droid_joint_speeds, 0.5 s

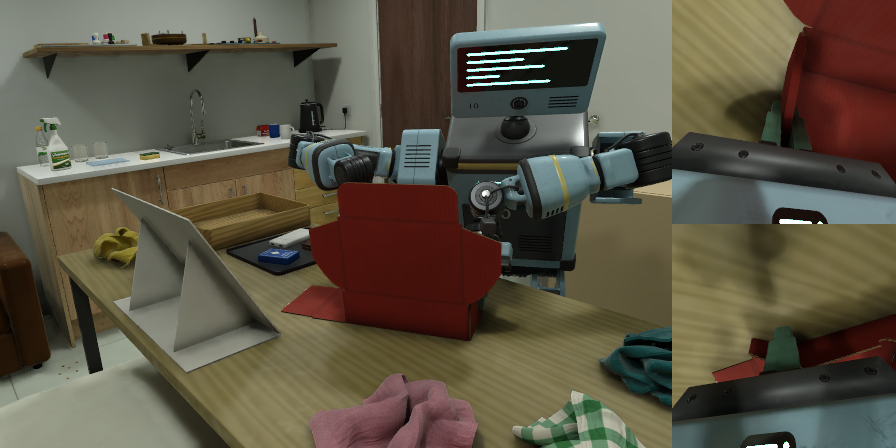R joints -26 114 64 118 -71 78 -128, 452 -289 61, 1 20 -98, 6 98 20, 0. L joints 139 5 -107 88 71 -70 86, 607 -42 41, 55 -3 -84, -7 -100 0, 8. Torso joints 293. Base. Camera 1561 56 475, -90 -35 -27, -35 93 -6

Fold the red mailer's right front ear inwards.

[-0.19, 0.21, 0.01, -0.60, 0.06, -0.03, -0.42, 1.00, 0.00, -0.01, 0.00, -0.01, 0.00, 0.00, -0.01, 0.96, 0.001, 0.000, 0.000, 0.000]
